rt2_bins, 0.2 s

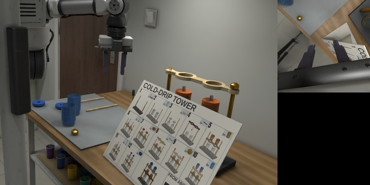R 581 -20 287, 0 0 -100, 76 -65 0, 48. Base. Camera -218 -710 548, 77 56 -30, 60 -79 8

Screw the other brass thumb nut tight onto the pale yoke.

0 115 161 112 127 127 163 144 128 128 128
